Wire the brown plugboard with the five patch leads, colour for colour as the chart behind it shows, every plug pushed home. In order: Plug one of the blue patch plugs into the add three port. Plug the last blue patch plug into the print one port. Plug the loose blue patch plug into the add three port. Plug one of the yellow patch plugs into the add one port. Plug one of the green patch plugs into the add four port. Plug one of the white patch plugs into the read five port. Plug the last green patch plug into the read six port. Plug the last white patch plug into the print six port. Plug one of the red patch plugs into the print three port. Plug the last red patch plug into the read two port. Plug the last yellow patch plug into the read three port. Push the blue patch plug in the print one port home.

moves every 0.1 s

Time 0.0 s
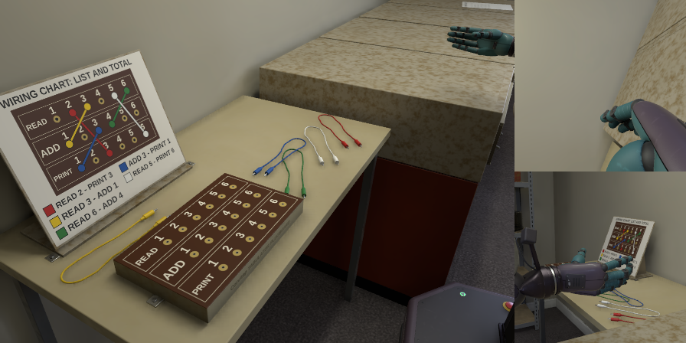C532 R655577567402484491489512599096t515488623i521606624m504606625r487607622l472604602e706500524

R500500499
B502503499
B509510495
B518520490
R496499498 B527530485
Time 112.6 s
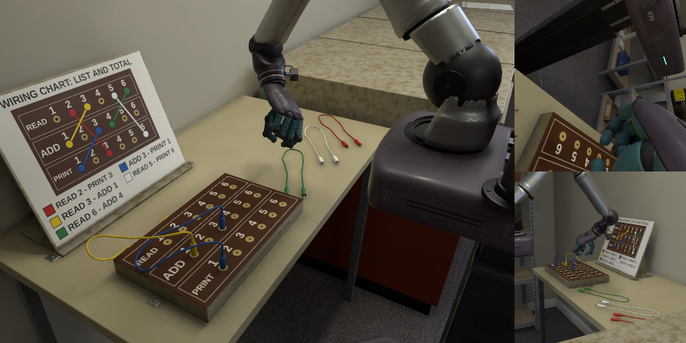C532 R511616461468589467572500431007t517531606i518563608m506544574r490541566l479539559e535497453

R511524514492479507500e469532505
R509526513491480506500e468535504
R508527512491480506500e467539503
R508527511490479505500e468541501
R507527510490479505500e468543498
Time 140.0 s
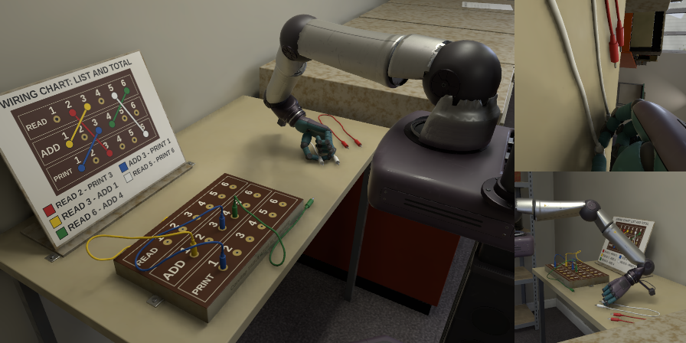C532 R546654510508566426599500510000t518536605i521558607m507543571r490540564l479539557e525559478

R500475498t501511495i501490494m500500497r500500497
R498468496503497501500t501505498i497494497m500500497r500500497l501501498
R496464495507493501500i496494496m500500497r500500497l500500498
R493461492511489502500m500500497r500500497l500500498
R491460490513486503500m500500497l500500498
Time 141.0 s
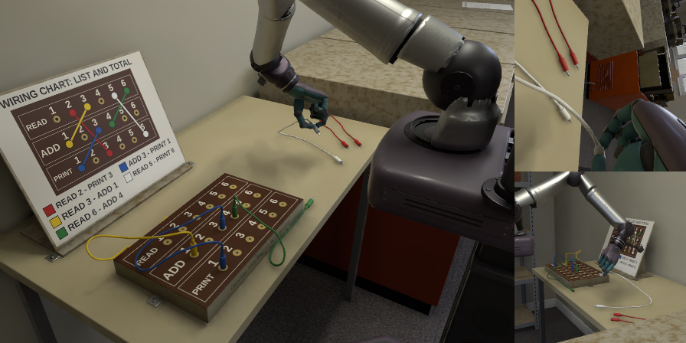C532 R539625503520587455591501542001t518535606i518558607m507544563r490542557l478542551e513520449

R476478476515484507500r500501499
R475483474514484508500t500506497r500502499
R474487473513484508500
R473489472513483509500
R473492473513483510500
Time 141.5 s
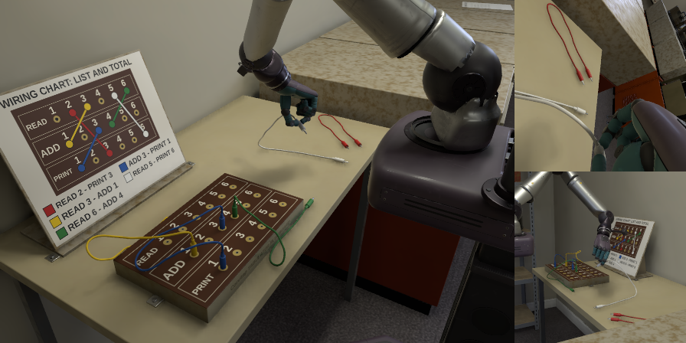C532 R527619493517596480577500564001t518536606i518558608m507545563r490543556l478542551e514506425

R473494472512484511500
R474496473511484512500t500507497i501493497
R473497472510484512500
R473498473510484513500
R474499473510484513500
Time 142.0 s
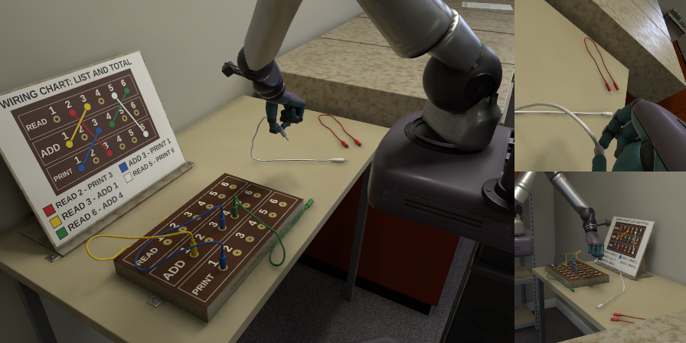C532 R514618481502600499559500581001t517536606i518558608m507545563r490543556l478542551e518500404

R474501473509484514500
R475503474508484514500
R475505474507483515500
R475506475507483515500
R475508475506484516500
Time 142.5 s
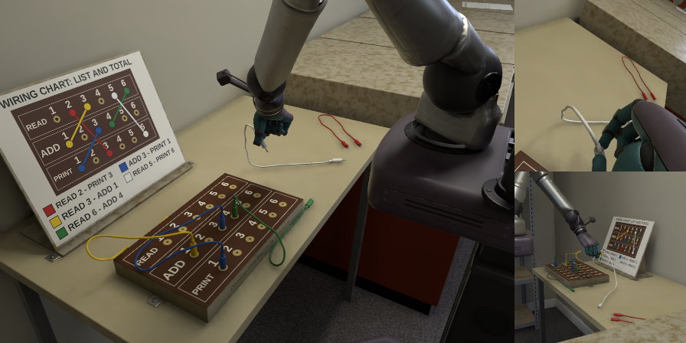C532 R502619471482598508539500592001t517536606i518558608m507545563r490543556l478542551e521502386

R476511476505484516500t501507496
R477514477505484516500
R478517478504483516500t502508496i502492496
R479519478503483516500t502510495i502491495e491548464
R480522480502483516500t501511494i502489494
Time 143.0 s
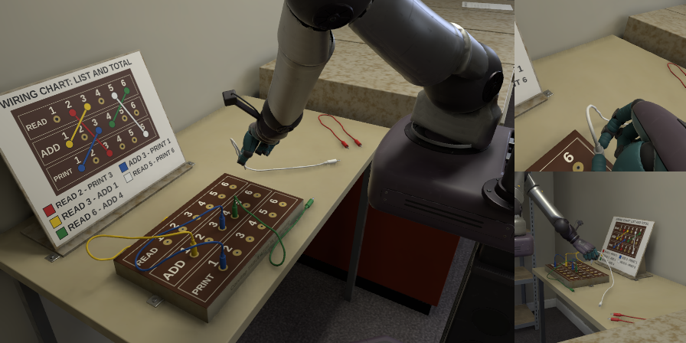C532 R490625461457590507515500599001t518536606i519558608m507545563r490543556l478542551e519517370

R482524483501484517500t501513493i502488493
R486523487500484517500t502514492i503486492
R490520491500484516500t502516491i502485490
R495515494499487513500
R498511497499490510500i503485490
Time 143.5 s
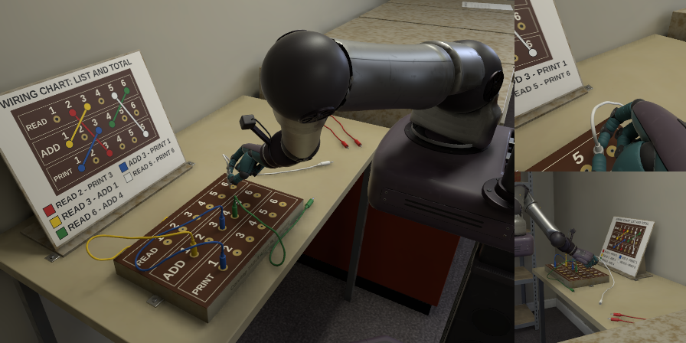C532 R483635455436577494490500600000t518536606i520558608m507545563r490543556l478542551e513541362

Rt501514492i501486491
R501502500500497503500t501509495i500490494m500501499l500500499
Rt501506496i500493495
hold
Rt501507496i501493496
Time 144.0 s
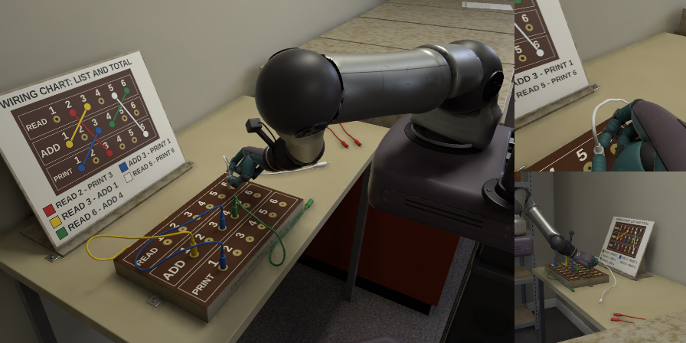C532 R483636454434574491487500599001t518536606i519558608m507546562r490543556l478542550e511546363

hold
hold
hold
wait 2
R499501500
R495503499501500500500
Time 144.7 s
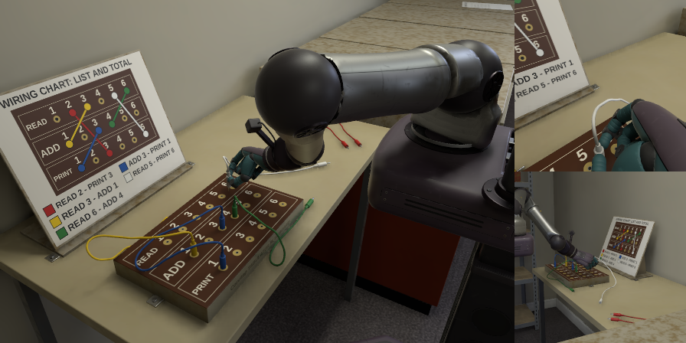C532 R482636454434574491487500599001t518536606i519558608m507546562r490543556l478542550e511546363

R492505498501500499500e504506494
R490505497501500499500
R491504498
R494502499
R497502500
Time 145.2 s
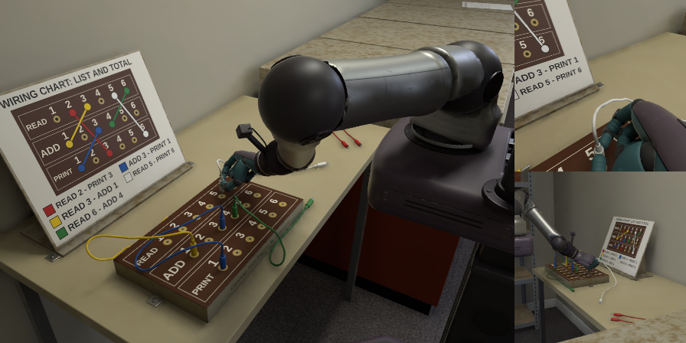C532 R479638453435575492487499599001t518536606i519558608m507546562r490543556l478542550e512548362

R500503500
R501504500
R501504500
hold
hold
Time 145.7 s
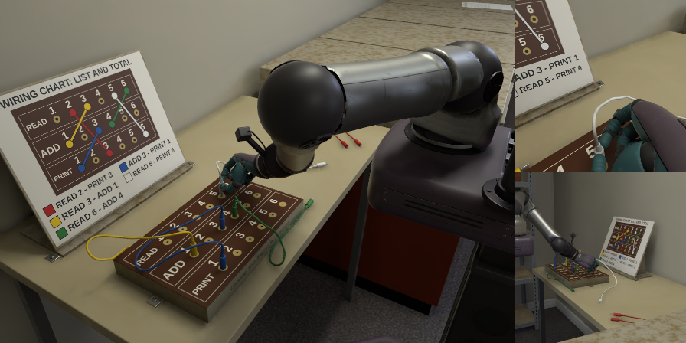C532 R478640453435575492487499599001t518536606i519558608m507546562r490543556l478542550e512549362

hold
R501501500
R501502500
R501504500
R501506500t501509496i502492495m500499501
R501506500t501510495i502490494l501500501
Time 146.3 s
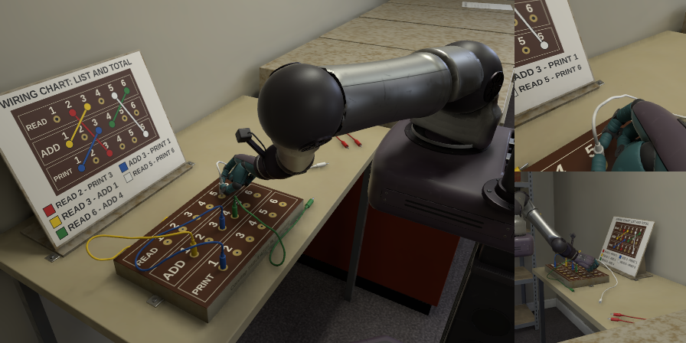C532 R478640453434575492487499599001t518536606i519558608m507546562r490543556l478542550e512550362

Rt501512494i502489494
Rt501514493i502487493
Rt501515492i502486492
Rt501516491i502485491
Rt501512494i503489494
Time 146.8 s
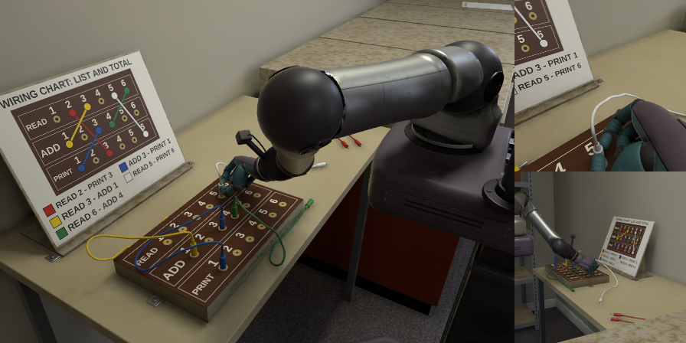C532 R478641453434575492487499599000t519536606i518558608m507545563r490544556l478542551e512551362

R501502500t500504498i501496498
Rt500498500i498501499
Rt500496502i496503500
Rt500494502i498505500
R500497501499500501500
